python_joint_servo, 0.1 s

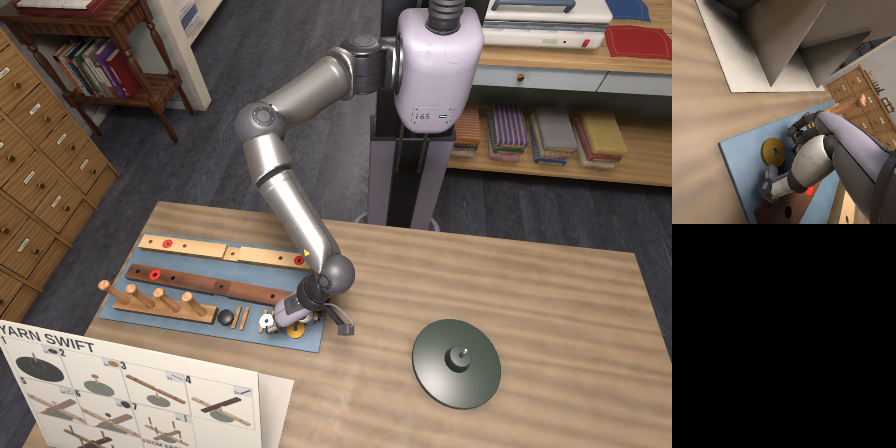R joints 97 45 58 86 -117 -81 122, 552 -288 21, 0 0 -100, 29 -96 0, 31, tips 13 9 91, 13 69 91, 5 37 63, -9 34 56. Torso joints 777. Base. Camera 786 -155 756, -56 -7 -83, -6 100 -5
arm.servo_j([1.700, 0.782, 1.014, 1.508, -2.044, -1.417, 2.130])
arm.gripper.move(0.031)
arm.move_thumb(0.013, 0.009, 0.091)
arm.move_index(0.013, 0.069, 0.091)
arm.move_middle(0.005, 0.037, 0.063)
arm.move_ring(-0.009, 0.034, 0.056)
torso.move(0.777)
base.move(0.000, 0.000, 0.000)

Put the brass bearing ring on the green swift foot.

arm.servo_j([1.651, 0.769, 1.020, 1.484, -2.069, -1.391, 2.149])
arm.gripper.move(0.032)
arm.move_index(0.013, 0.070, 0.091)
